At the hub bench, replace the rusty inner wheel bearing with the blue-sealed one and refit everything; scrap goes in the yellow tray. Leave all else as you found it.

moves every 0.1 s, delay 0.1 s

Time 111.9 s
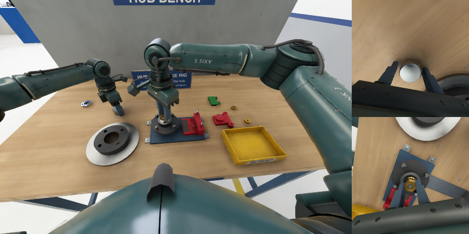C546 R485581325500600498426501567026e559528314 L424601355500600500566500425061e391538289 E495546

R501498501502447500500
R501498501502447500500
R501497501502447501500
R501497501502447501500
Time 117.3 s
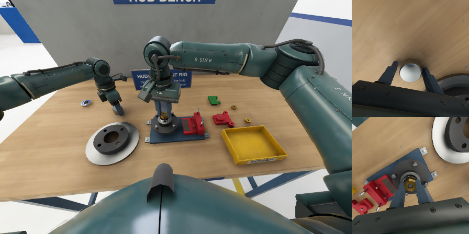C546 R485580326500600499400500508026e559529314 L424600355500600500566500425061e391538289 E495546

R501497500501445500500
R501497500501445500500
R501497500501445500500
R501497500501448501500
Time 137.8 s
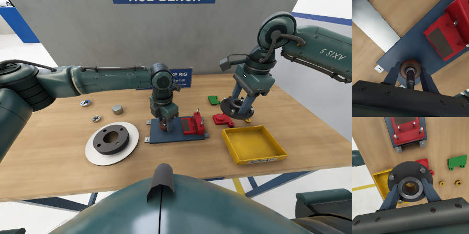C546 R550569326500600500490500599055e612531287 L485595326500600499566500425047e415533301 E495546

L501481500
L500474500
L500473500
L499475499
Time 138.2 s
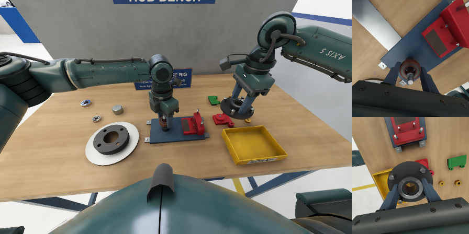C546 R550569326500600500490500599055e612531287 L485587327500600500566500425047e414530301 E495546

L499477499
L500478499
L500482499
L500489500
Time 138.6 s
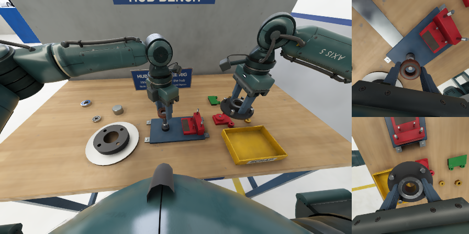C546 R550569326500600500490500599055e612531287 L485577327500600500566500425047e415525300 E495546

hold
hold
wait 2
L499499499 B501498497
B504493489
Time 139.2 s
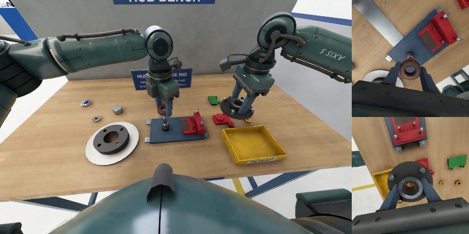C546 R550569326500600500490500599055e612531287 L485574327500600500566500425047e415524300 E495546

B508485477
L502500501 B511477466
B514472458
B516469454
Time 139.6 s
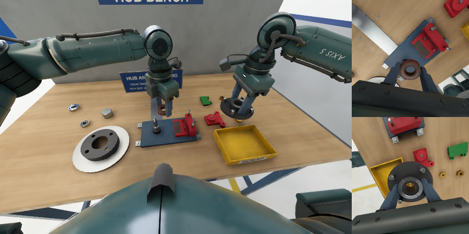C546 R550569326500600500490500599055e612531287 L485574327500600500566500425047e415524300 E495546

B516468452
B515469454
B513473459
B511479468
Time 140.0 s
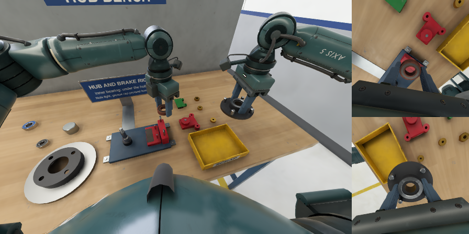C546 R550569326500600500490500599055e612531287 L485574327500600500566500425047e415524300 E495546

B507486478
B503494490
hold
hold
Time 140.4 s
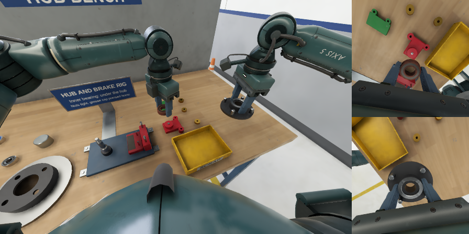C546 R550569326499600500490500599055e611531287 L485574327500600500566500425047e415524300 E495546

hold
hold
hold
hold
